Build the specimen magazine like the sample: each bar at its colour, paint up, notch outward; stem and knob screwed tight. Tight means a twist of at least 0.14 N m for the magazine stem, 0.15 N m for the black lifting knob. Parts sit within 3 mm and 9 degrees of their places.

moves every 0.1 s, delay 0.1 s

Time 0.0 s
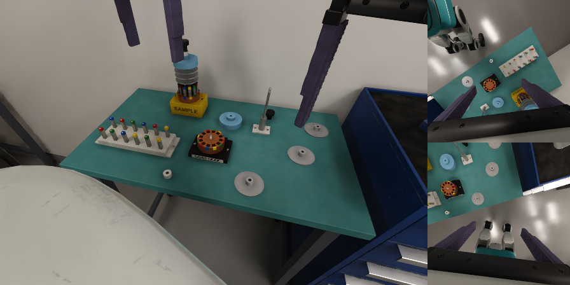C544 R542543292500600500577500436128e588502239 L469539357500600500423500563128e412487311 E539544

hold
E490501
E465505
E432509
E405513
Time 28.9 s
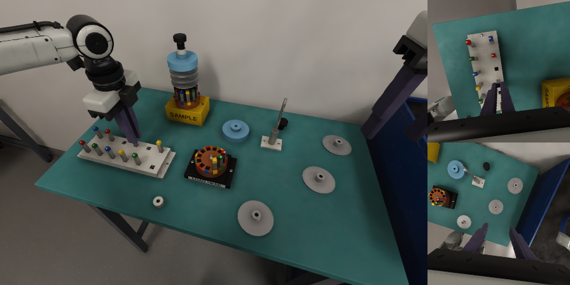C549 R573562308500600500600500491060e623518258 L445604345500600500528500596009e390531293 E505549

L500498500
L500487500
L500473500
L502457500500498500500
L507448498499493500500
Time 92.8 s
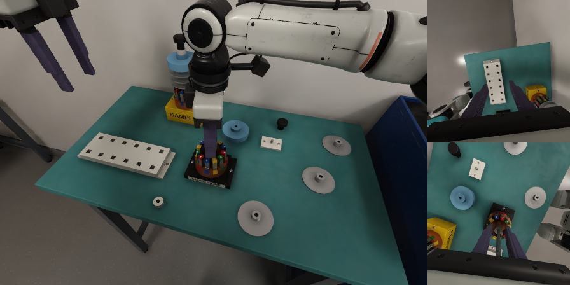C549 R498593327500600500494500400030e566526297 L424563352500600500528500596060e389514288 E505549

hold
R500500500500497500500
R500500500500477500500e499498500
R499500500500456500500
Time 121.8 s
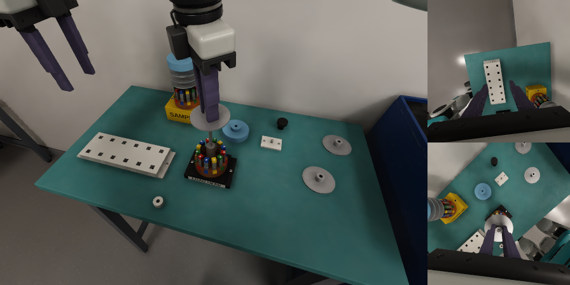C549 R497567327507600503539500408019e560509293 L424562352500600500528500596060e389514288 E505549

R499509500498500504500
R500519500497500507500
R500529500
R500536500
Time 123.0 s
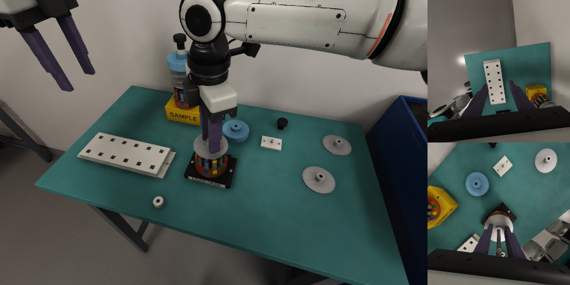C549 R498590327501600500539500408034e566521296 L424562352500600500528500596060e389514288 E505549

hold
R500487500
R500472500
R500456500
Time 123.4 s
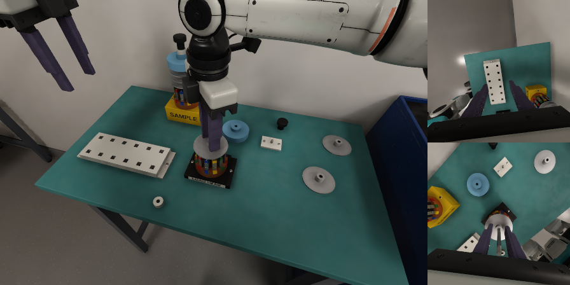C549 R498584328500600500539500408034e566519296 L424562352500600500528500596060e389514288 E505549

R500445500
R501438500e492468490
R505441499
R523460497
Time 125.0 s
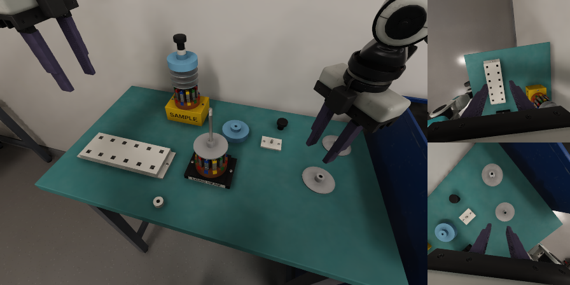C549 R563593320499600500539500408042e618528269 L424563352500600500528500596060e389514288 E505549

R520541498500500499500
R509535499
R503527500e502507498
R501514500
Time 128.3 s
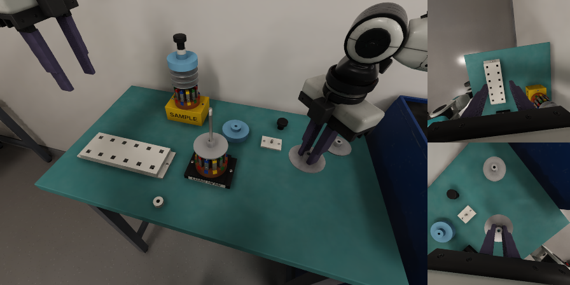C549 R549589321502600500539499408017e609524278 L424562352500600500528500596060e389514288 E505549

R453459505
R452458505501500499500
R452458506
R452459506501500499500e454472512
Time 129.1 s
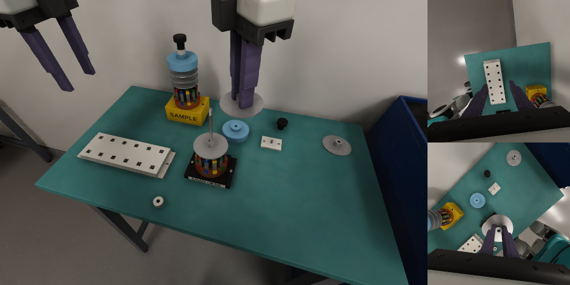C549 R507554326506600501539499408017e567504291 L424562352500600500528500596060e389514288 E505549

R467500504e467489496
R483521503
R496525502
R500518501
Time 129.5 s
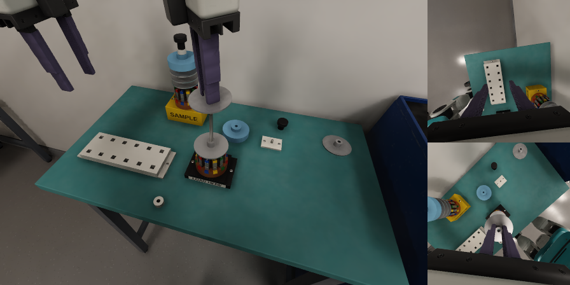C549 R497559327507600502539499408017e558503291 L424562352500600500528500596060e389514288 E505549

R500513500
R500512499
hold
R500503500
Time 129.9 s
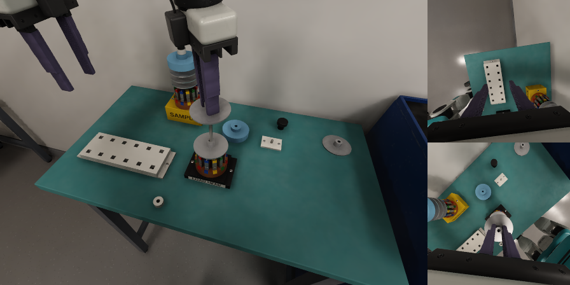C549 R497563327507600502538499408017e559506292 L424562352500600500528500596060e389514288 E505549

hold
hold
R499502499
R499504499501499500500
R499506499
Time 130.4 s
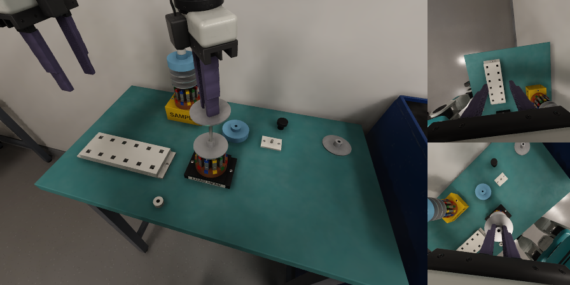C549 R497564327507600502539500408017e560506292 L424562352500600500528500596060e389514288 E505549

R498506500
R498506500
R498505499
R499503499
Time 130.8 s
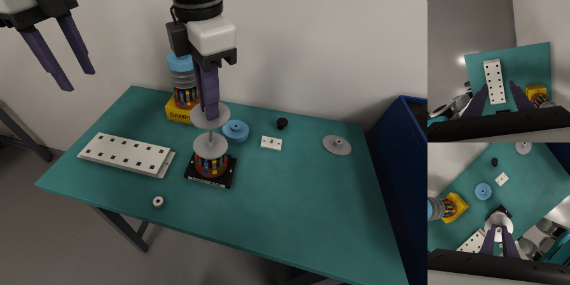C549 R497566328507600503539500408017e560507293 L424562352500600500528500596060e389514288 E505549

hold
hold
R499513499498500504500
R499526500497500507500
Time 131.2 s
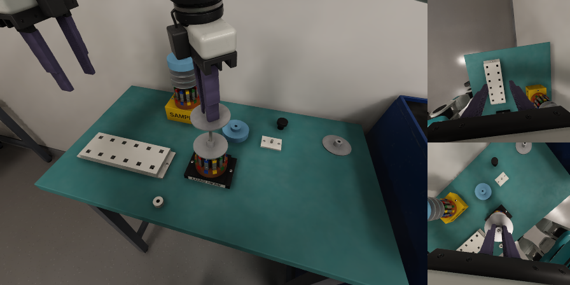C549 R498569328505600502539500408017e562509293 L424562352500600500528500596060e389514288 E505549

R500534500497500505500e513517505
R500536500
R500529500
R500518500500500500516
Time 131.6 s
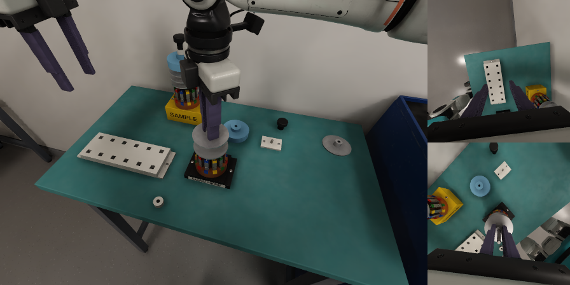C549 R498583328501600500539500408017e565516295 L424562352500600500528500596060e389514288 E505549

R500508500
hold
hold
hold
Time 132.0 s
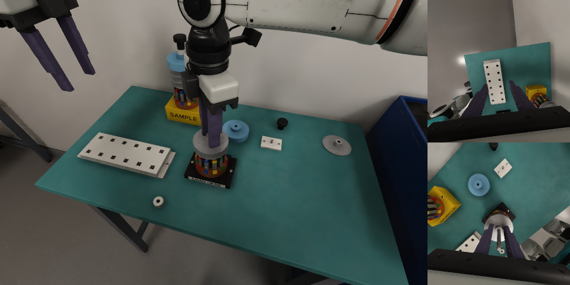C549 R498585328500600500539500408033e565517296 L424562352500600500528500596060e389514288 E505549

hold
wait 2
R500487500
R500471500
R500453500
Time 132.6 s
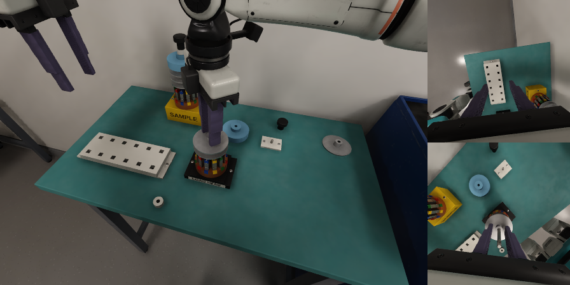C549 R498579328500600500539500408033e565514295 L424562352500600500528500596060e389514288 E505549

R502444500e496472490
R514447502
R528460506500500500503
R545486511
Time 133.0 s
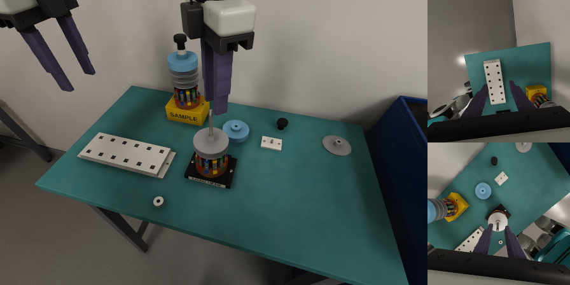C549 R504558329500600500539500408033e567505291 L424562352500600500528500596060e389514288 E505549

R558509514500500500504
R563519515
R563520515e544512489
R562520514
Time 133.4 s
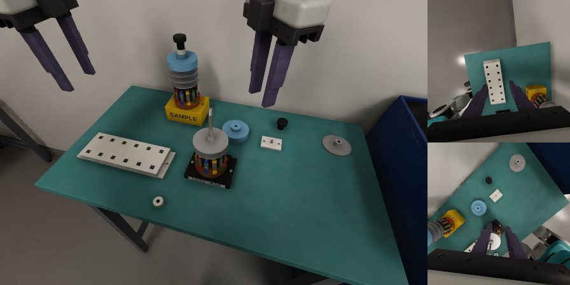C549 R530563335500600500539500408037e587510288 L424562352500600500528500596060e389514288 E505549

R562519515500501499503
R563519515
R563520515500500500500e529514487
R562520514e525511487
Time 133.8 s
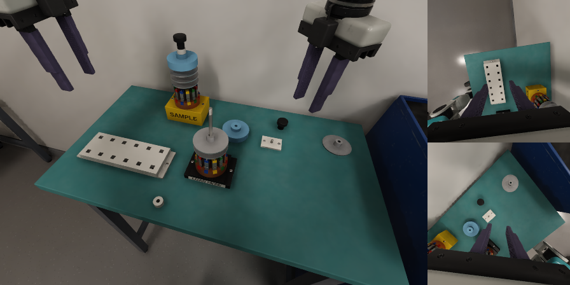C549 R557572341499600500539500408040e602516281 L424562352500600500528500596060e389514288 E505549

R561520514e521510487
R557524514
R551531512500500499503
R541537510
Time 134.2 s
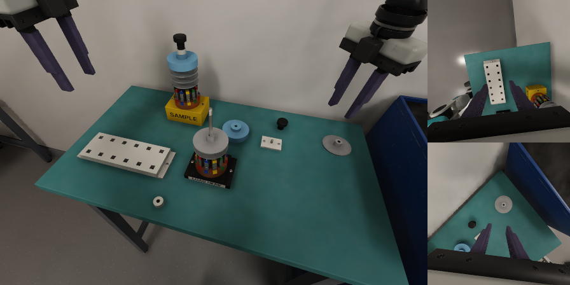C549 R582583347499600500539500408040e610522277 L424562352500600500528500596060e389514288 E505549

R531541507
R520543505
R512543504
R506537502e501512500
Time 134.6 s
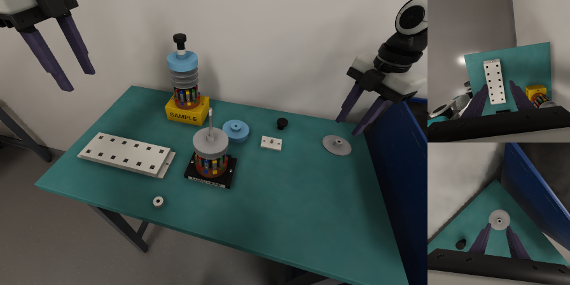C549 R592602349500600499539500408043e612531277 L424562352500600500528500596060e389514288 E505549

R503528501
R500514500
R500505500
hold
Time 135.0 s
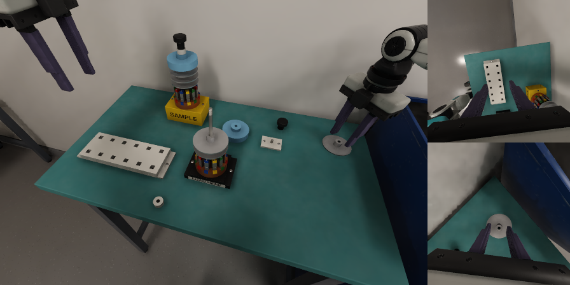C549 R593609349500600500539500408043e612534277 L424562352500600500528500596060e389514288 E505549

hold
R499505499
R498510499500500500488
R499513499
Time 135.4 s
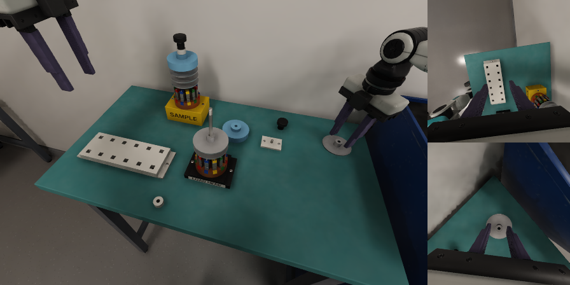C549 R593612349500600500539500408043e612535277 L424562352500600500528500596060e389514288 E505549

R499512500
R500508500
hold
hold
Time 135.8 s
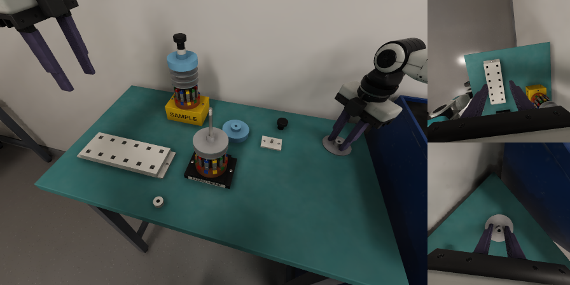C549 R593615349500600500539500408031e611536277 L424562352500600500528500596060e389514288 E505549

R500500500500500500468
hold
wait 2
R500499500
R500492500
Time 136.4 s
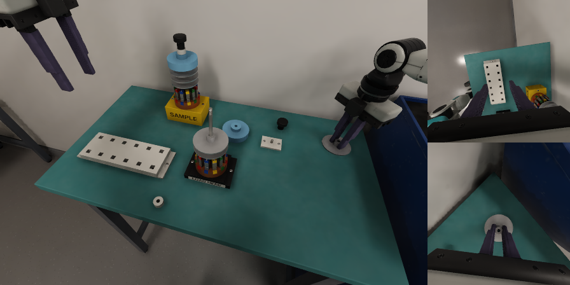C549 R593615349500600500539500408017e611536277 L424562352500600500528500596060e389514288 E505549

R500485500
R500481500
R500483500
R500489500
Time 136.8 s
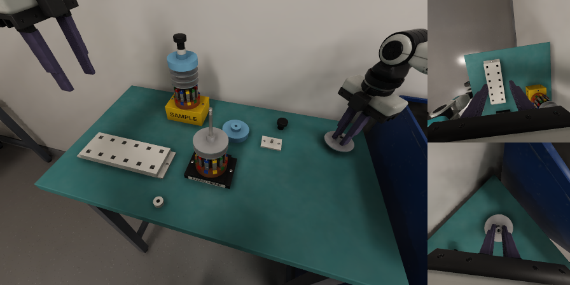C549 R593609349500600500539500408017e612533277 L424562352500600500528500596060e389514288 E505549

hold
hold
hold
R498484500
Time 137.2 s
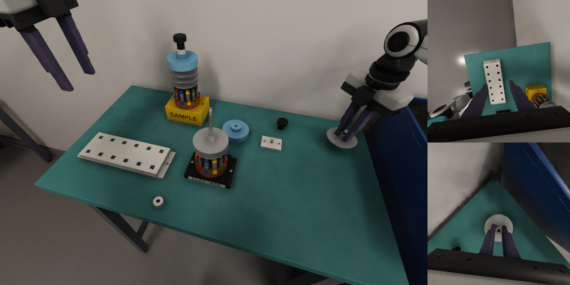C549 R593607349500600500539500408017e612533276 L424562352500600500528500596060e389514288 E505549

R495467499
R487452497e498476498
R476445494
R462447491500500499500
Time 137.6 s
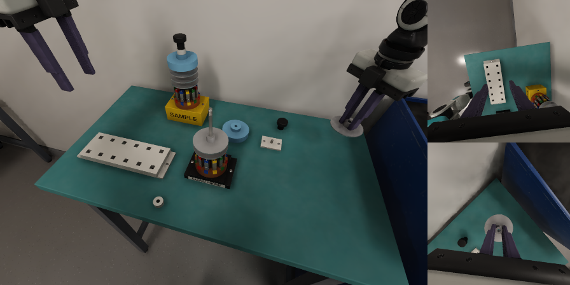C549 R587588348500600500539500408017e611524276 L424562352500600500528500596060e389514288 E505549

R451457488
R443468487500500499500
R439475486500500499500e478483512
R437479485500500499500e474482513
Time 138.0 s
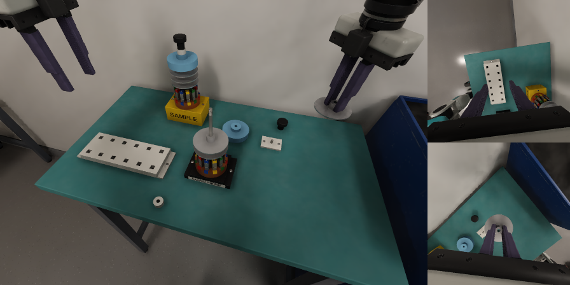C549 R563573342502600501539500408017e604516280 L424562352500600500528500596060e389514288 E505549

R436480485500500499500e470483514
R436480485
R437480485500500500500
R437480486501500499500
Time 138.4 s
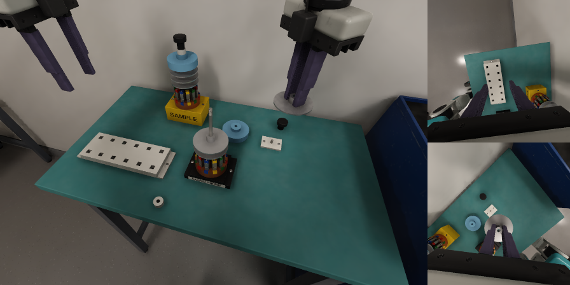C549 R535564336504600501539500408017e589510287 L424562352500600500528500596060e389514288 E505549

R436480486e453483510
R436480485501500499500e449483506
R439482485e449486503
R450494488
